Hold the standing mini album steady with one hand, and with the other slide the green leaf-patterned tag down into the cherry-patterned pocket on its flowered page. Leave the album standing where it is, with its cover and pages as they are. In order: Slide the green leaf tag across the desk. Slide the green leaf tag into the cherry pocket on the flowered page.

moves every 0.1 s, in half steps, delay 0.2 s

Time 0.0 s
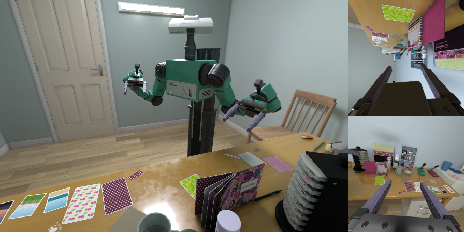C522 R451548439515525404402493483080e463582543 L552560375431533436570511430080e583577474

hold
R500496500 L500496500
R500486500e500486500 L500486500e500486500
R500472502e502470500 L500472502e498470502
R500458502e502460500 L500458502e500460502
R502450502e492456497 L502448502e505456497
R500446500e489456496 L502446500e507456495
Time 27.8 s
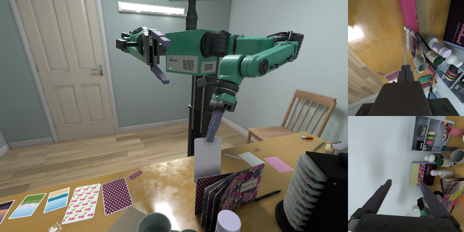C522 R495508348539528412494596528080e443491470 L526565357470590469520475405000e603496413

R499512504e502512498 L500496502e500518500
R499514504e502514498 Le498520500
R499518504e502518498 Le500524500
R501518504e502522498 Le500522500
R501522504e502526498 Le500526500
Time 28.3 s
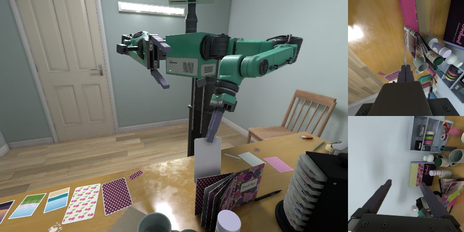C522 R495512348539528412494596528080e443494470 L526565356470590469520475405000e604500414

R501524504e502526498 Le500528500
R499528504e502528498 Le500530500
R499530504e502532498 Le500532500
R499532504e502534498 L499496504e498536500
R501534504e502536498 Le498536498
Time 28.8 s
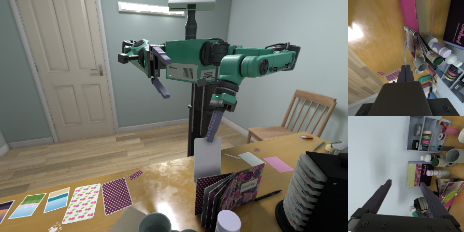C522 R495519348539528412494596528080e443502470 L526565357470590469521475405000e604508414

R499536504e502538498 Le497536495
R499538504e502540498 Le497540495
R500538502e502540498 Le495542495
R502540502e502542498 Le495536493
R501542504e502544498 Le495536493
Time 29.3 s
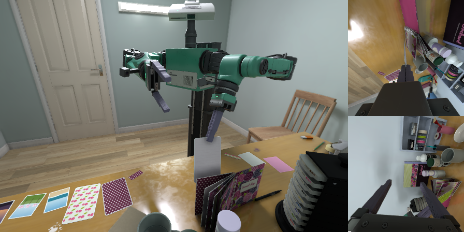C522 R495530348540528412494596528080e443513470 L526565357470590469521474406000e604519414

R499544504e502544498 Le493540491
R499542504e502544498 Le492542488
R501544504e502546498 Le492542488
R501546504e502546498 Le492542488
R499546504e502546498 Le490540486
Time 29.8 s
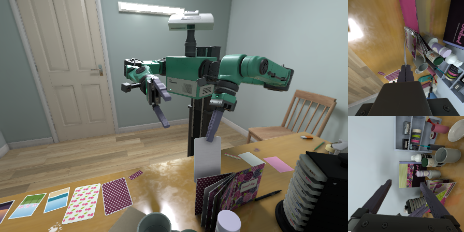C522 R495542348540528412494596528080e443525470 L526565357470590469521474406000e603529412

R499544504e502546498 Le488540486
R500544502e502548498 Le488540486
R500544502e502546498 Le488538486
R501544504e502546498 Le486534485
R501542504e502544498 Le486532485
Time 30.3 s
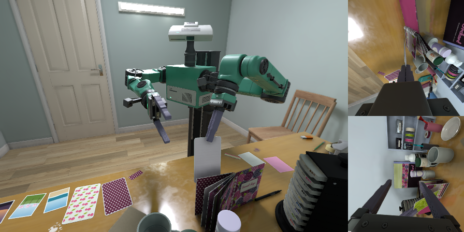C522 R495555348540528412494596528080e443538470 L526565357470590469521475406000e600540409

R499540504e502540498 Le486532485
R499540504e502540498 Le486532485
R500538502e502540498 Le484530485
R500538502e502540498 Le484530485
R501538504e502540498 Le484530485
